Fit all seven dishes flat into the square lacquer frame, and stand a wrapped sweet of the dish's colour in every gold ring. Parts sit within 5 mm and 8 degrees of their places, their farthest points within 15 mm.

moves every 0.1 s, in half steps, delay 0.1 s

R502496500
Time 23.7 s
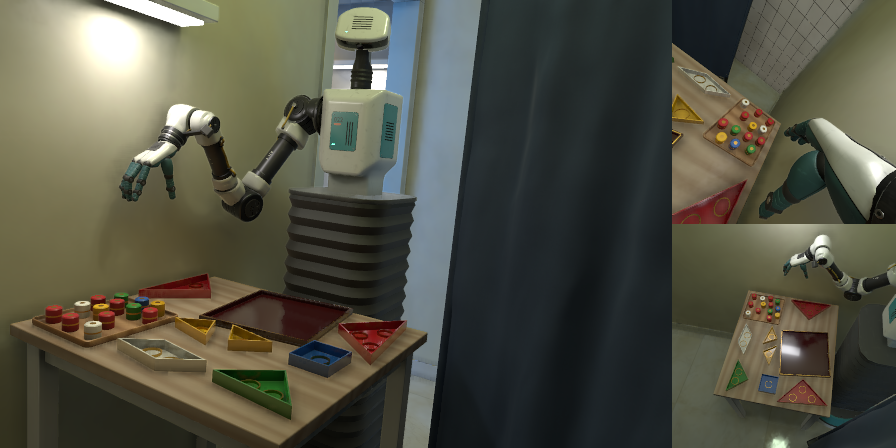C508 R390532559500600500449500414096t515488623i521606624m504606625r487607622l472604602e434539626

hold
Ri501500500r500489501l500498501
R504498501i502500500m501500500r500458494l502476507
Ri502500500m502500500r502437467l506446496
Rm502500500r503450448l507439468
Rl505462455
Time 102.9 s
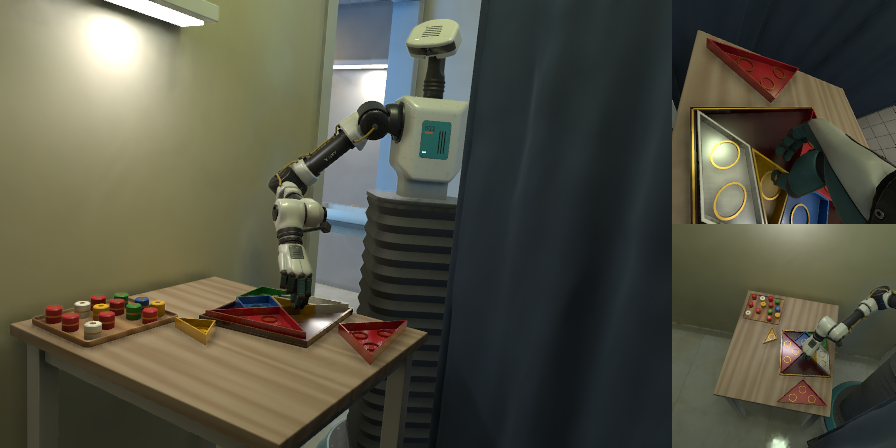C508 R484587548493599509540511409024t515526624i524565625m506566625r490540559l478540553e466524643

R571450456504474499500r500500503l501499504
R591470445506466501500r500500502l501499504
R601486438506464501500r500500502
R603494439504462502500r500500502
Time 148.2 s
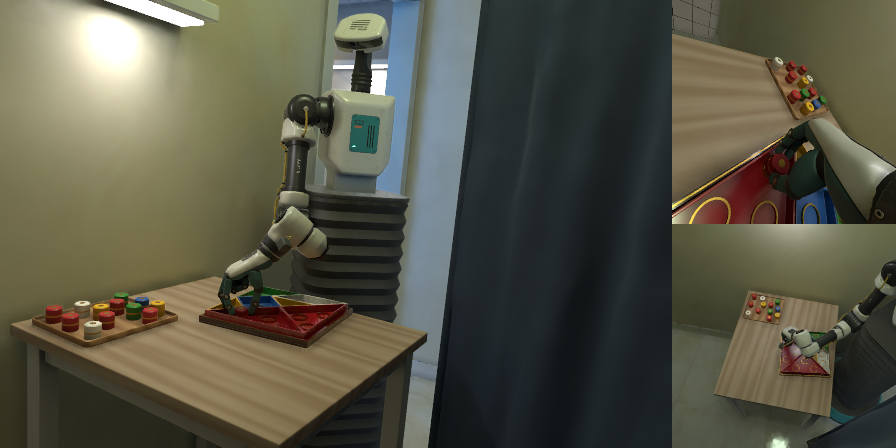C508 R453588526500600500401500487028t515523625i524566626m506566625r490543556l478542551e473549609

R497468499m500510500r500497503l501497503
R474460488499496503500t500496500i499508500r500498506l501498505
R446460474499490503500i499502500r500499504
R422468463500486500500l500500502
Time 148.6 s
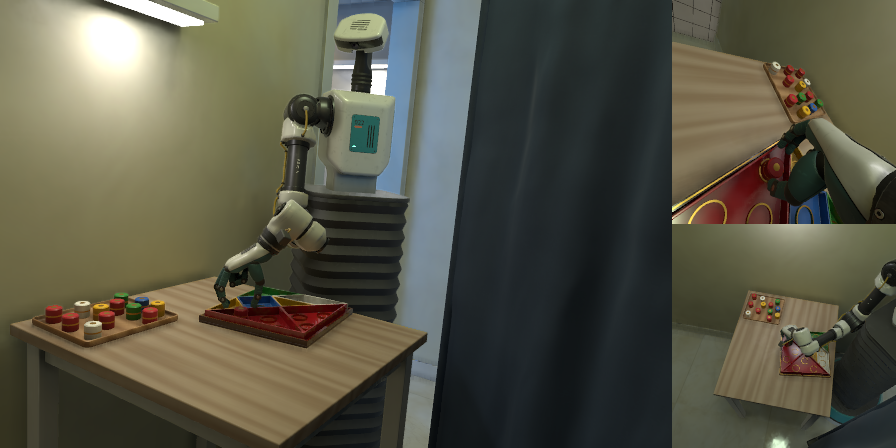C508 R451583525500600500401500486047t515515624i524577625m506576625r490540559l479539554e471549608

R410478458500484500500t500501500r500500502l500500502
R404486458500482500500
R405492460500482500500r500500502
R404494463500482500500r500500502l500500502
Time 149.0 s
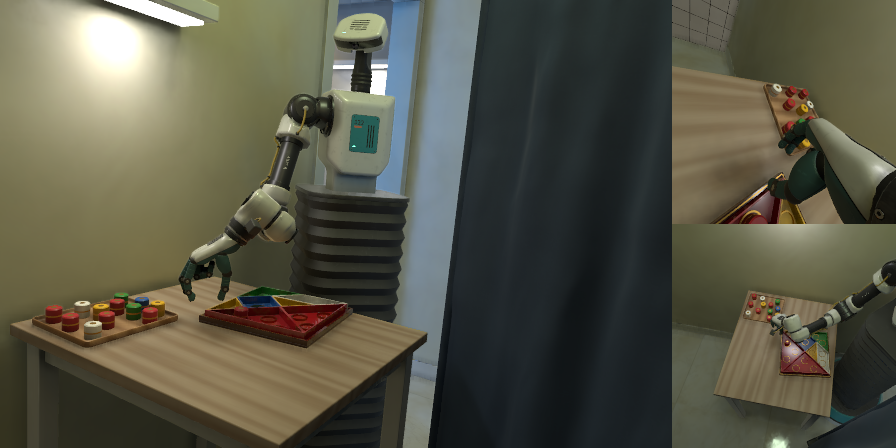C508 R433579516500600500403500475046t515516624i523577625m506577625r490540563l479539557e454545602

R404496463498482501500r500500502
R401496466498480501500r500500502
R401494471498480501500
R398494474498480501500
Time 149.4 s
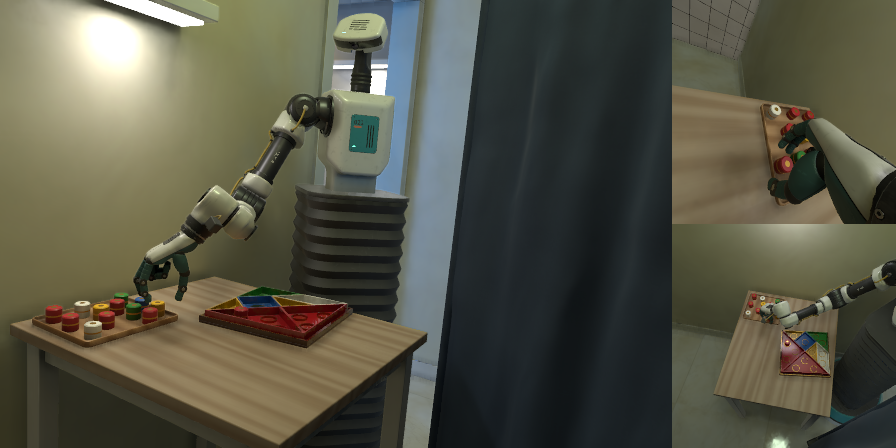C508 R412579508500600500408500462046t515516624i523577625m506577625r490540565l478539559e438538599

R398494479498478501500
R397496486499476503500
R396496493499476503500
R394496500500474500500
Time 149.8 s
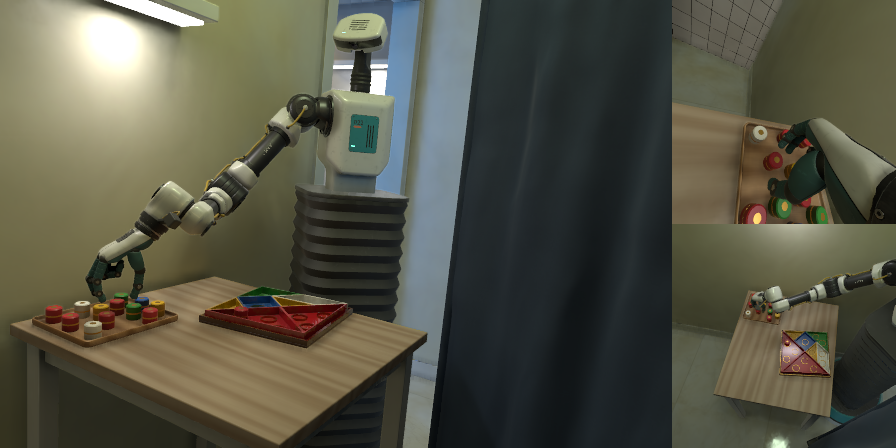C508 R390579503500600500415500448046t515516624i523577625m506577625r490540566l478539559e426529597

R395496506500474500500
R402502512498474501500
R416510514498478501500
R444518513499484503500
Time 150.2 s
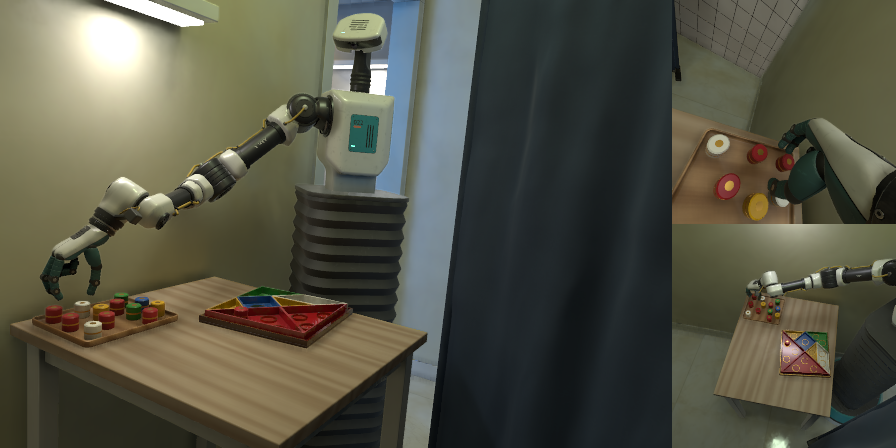C508 R368579504500600500426500433046t515516624i523577625m506577625r490540566l478539559e418520595

R470520507499490503500
R489514505
hold
hold
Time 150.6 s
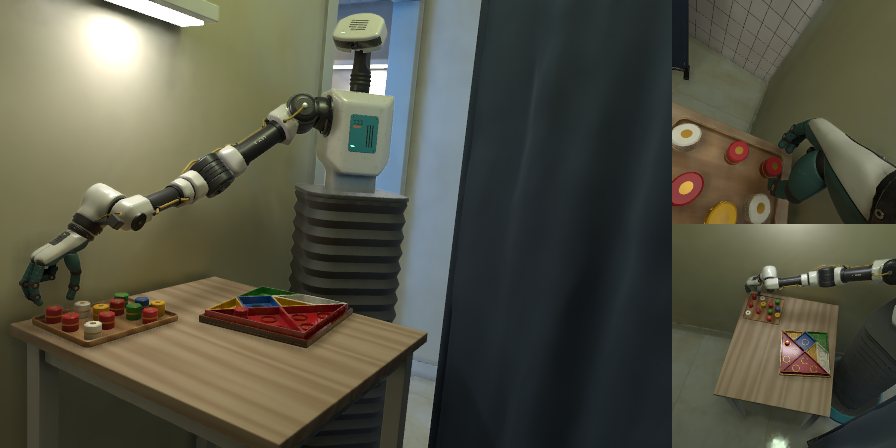C508 R359584505500600500432500427046t515516624i523577625m506577625r490540566l478539559e419518590

hold
hold
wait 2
R507494506
hold
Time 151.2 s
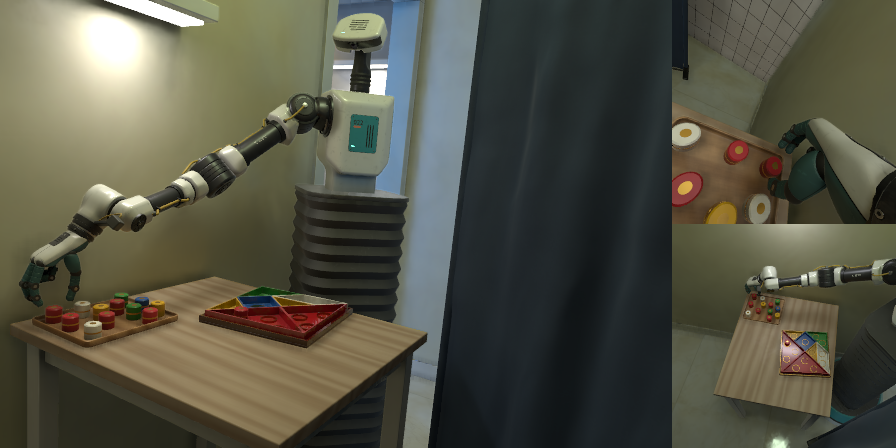C508 R359584505499600500432499427046t515516624i523577625m506577625r490540566l478539559e419518590

hold
hold
R502510504t500505500i500495500m500495500
R500526504501500497500
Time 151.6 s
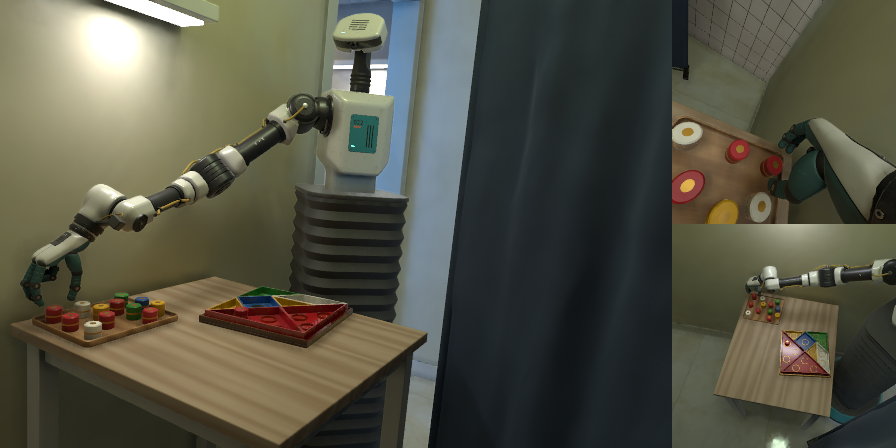C508 R359584506499600500432499427046t515516624i523577625m506577625r490540566l478539559e419518591

R503526503t500505500i500495500m500495500
R503514503t500504500i500495500m500495500
R504504505t500504500i500495500m500495500
Rt500504500i500495500m500495500
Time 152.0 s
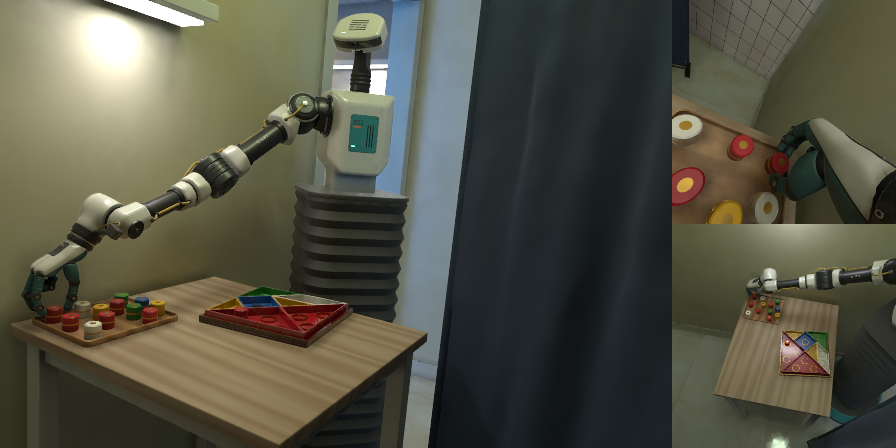C508 R359589505501600500432501427033t515522624i523570625m506570625r490540566l478539559e423517585

Rt500504500i500495500m500495500
Rt500505500i500495500m500495500
R504492505t500502500i500499500m500499500
R504488505t500506498i500498499m500498498r500500499
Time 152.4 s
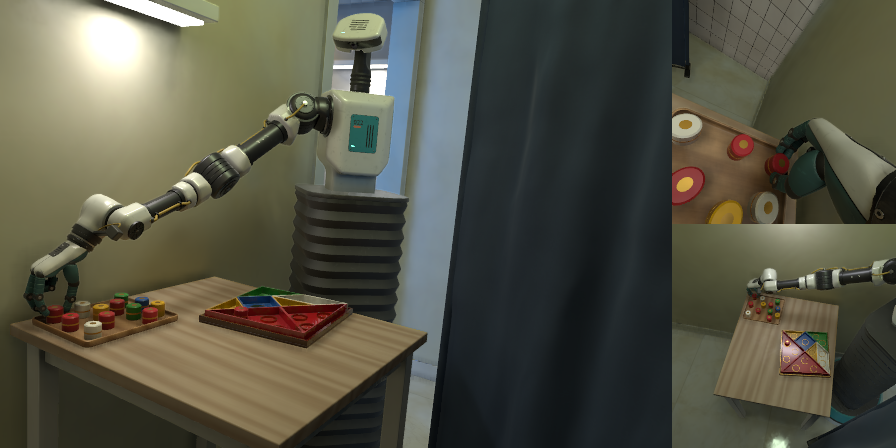C508 R359589506500600500432500427027t515524625i524566626m506566626r490540566l478539559e423517585

R503476505t500511497i499496499m500496498r500500497l501501498
R506462504t501513497m500495498
R518444496t501511497i499495498r500500497l501501497
R536434488500498500500t501511497i499493498m500493498r500500497
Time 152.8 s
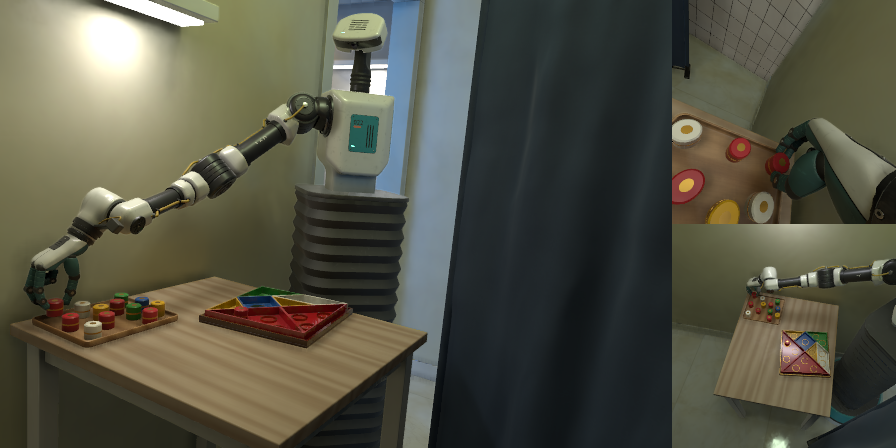C508 R359585505500600500432500427025t515526624i523566626m506566625r490541563l479540557e420518589

R565444474500496500500l500500498
R589462463500494500500t501511498r500500497l500500498
R603480457500492500500
R605488456500492500500i500495499m500495498r500501497l500501498
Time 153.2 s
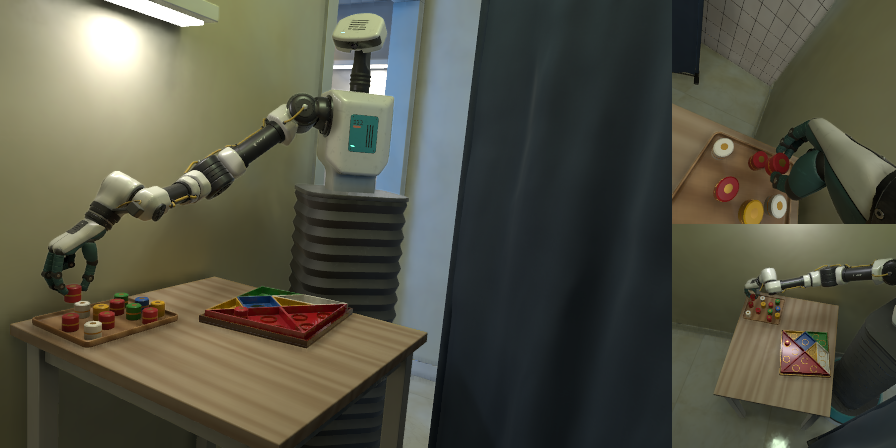C508 R373575499500600500434500425025t515525624i523565625m506565625r490540560l479540554e418519594

R608496461499490498500
R606496467499490498500t501512497r500501498l500501498
R605496476500488500500
R610496480500486500500m499494498r499501498l500501498
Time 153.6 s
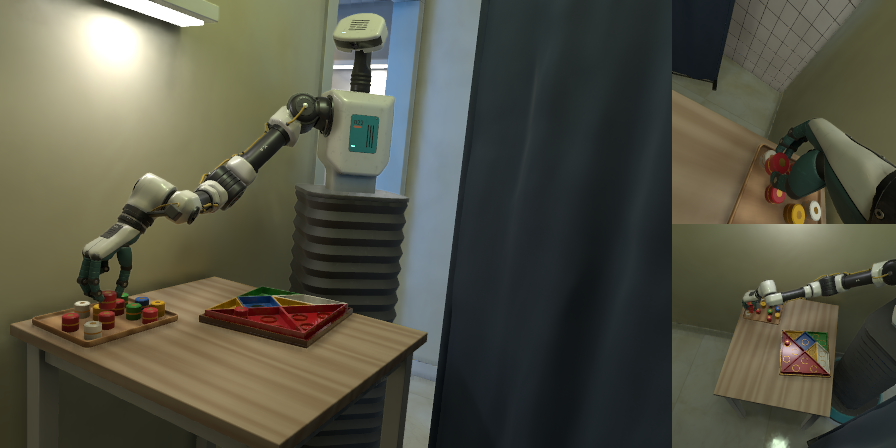C508 R398575490500600500441500420025t515526624i524566625m507566625r490542557l478541552e430527590

R610496491500482500500
R612496499500480500500
R611498511500476500500
R609496518499474498500
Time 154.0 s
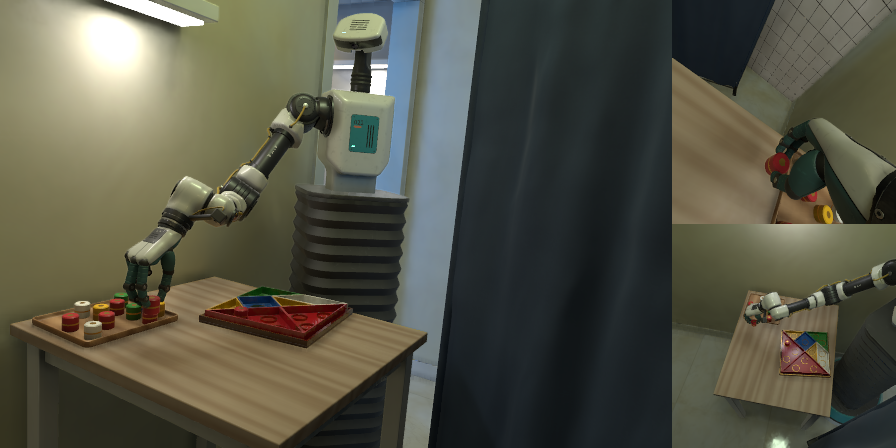C508 R418575489500600500451500413025t515526624i524566625m506566625r490542556l478542551e437532591

R606496528499472498500
R607496537500472500500
R604498545502470499500
R600498549502468499500
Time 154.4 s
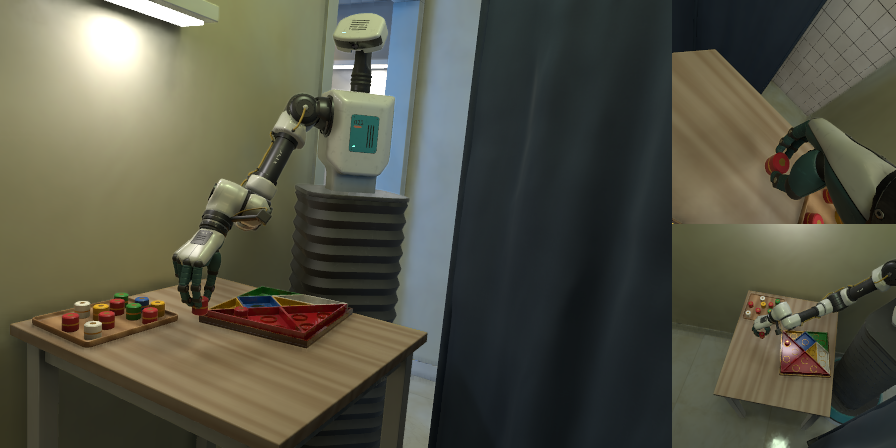C508 R443574496500600500472500404025t515526624i524566626m506566625r490542556l478542551e446541599

R596496555500468500500t502511497i499494498r500501500
R596498559499466498500
R592502561502466499500
R589510560502468499500
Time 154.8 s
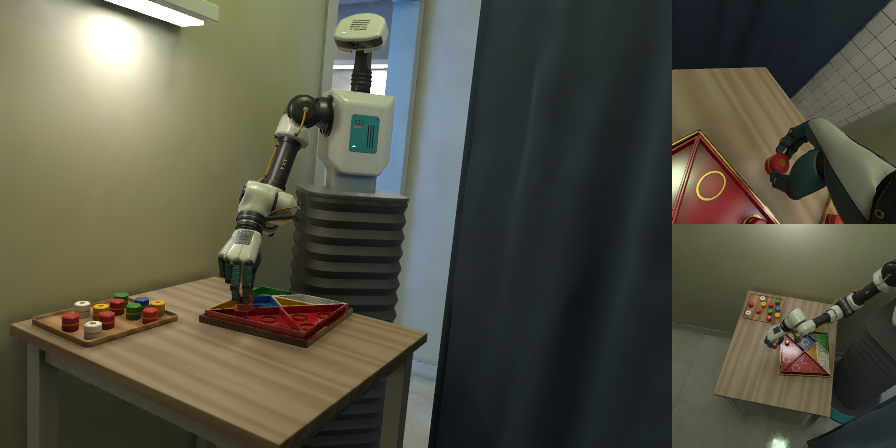C508 R461575507500600500493500400025t516526624i524566625m506565625r490543556l478542551e452546607

R577524553500472500500
R562540544499476498500
R536544525
R513538509502496499500
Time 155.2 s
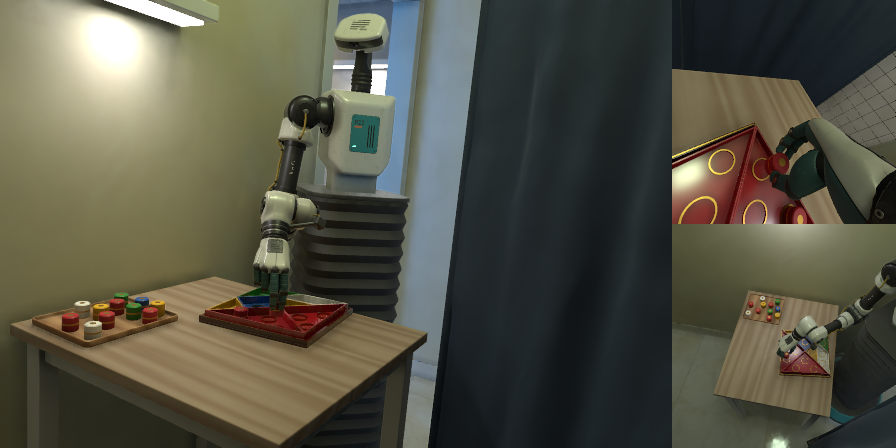C508 R476582517500600500512500401025t516526624i524566625m506565625r490543556l478542551e464551619

R500520500
R500506500
R502498499t500512498
hold
